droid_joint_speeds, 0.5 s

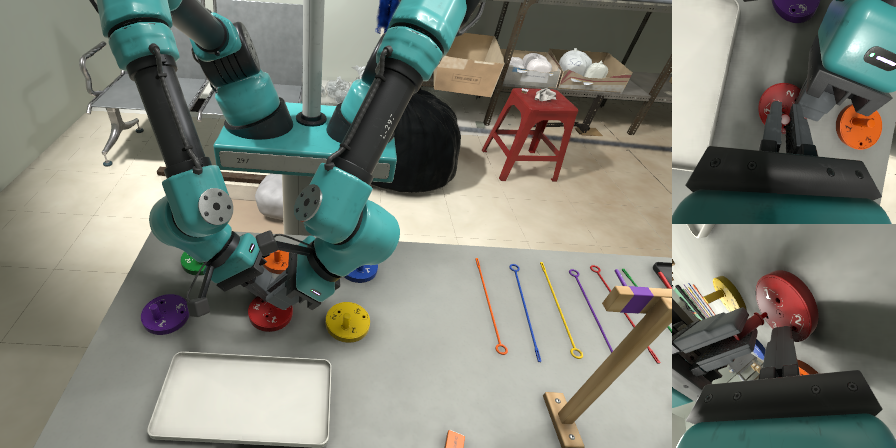R joints -10 52 96 42 32 -20, 613 -15 27, 5 67 -74, -10 -74 -67, 0. L joints -12 52 91 35 35 77, 646 10 53, 6 -65 -76, -100 -9 0, 10. Camera 1079 91 589, -76 0 -65, -5 100 6

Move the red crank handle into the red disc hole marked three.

[0.00, 0.00, 0.00, 0.00, 0.00, 0.00, 1.00, 0.03, -0.03, 0.06, 0.02, -0.02, -0.06, 1.00]
